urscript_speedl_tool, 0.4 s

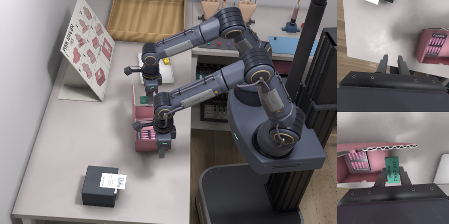R -6 1297 1375, 0 100 0, -16 0 99, 33. L 43 1258 1064, 0 100 0, -13 0 99, 26. Base. Camera 1393, 4 71 71, 100 -5 0

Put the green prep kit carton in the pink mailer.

speedl(in_tool([0.012, -0.126, 0.001, 0.00, 0.02, 0.08]), a=5) # right
rq_move(184) # right
speedl(in_tool([0.000, -0.002, 0.000, 0.00, 0.00, 0.00]), a=5) # left
rq_move(194) # left
set_base([0.000, 0.000, 0.000])
